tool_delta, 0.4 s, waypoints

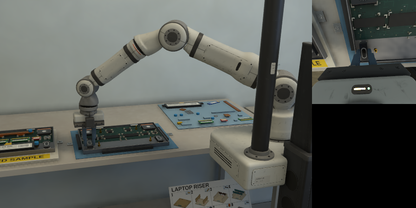R -250 577 1349, -2 100 1, 96 1 29, 21. Base. Camera 1430, 0 30 95, 100 -1 0

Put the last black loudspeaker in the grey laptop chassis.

R501501505500500501494 B500500500
